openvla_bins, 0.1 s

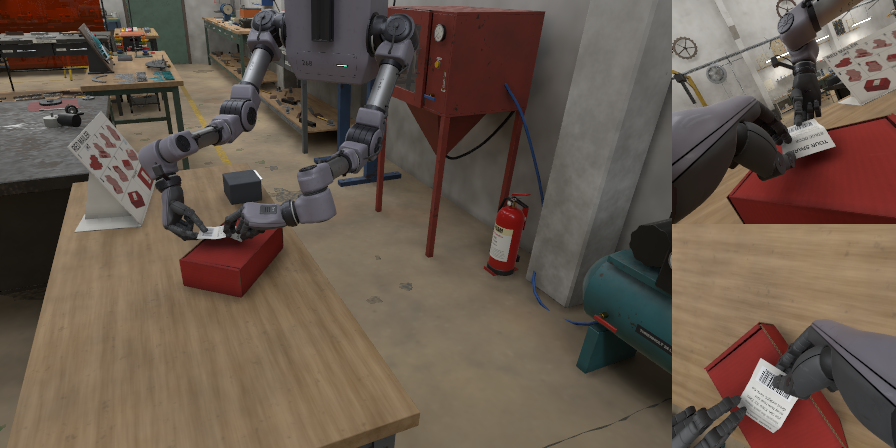R -346 22 1187, 85 53 1, -53 84 11, 0, tips 15 36 125, 21 52 126, 5 51 124, -11 41 62, -27 38 56. L -242 26 1170, -61 64 47, 79 44 42, 17, tips 17 -35 122, 22 -63 125, 5 -72 127, -12 -43 56, -28 -40 51. Base. Camera 1447, 1 -89 -45

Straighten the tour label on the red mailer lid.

128 128 128 128 128 128 0 128 128 128 128 128 128 128 128 128 128 128 128 128 128 128 128 128 128 128 128 128 54 128 129 127 128 128 128 128 128 128 128 128 129 128 128 129 128 128 128
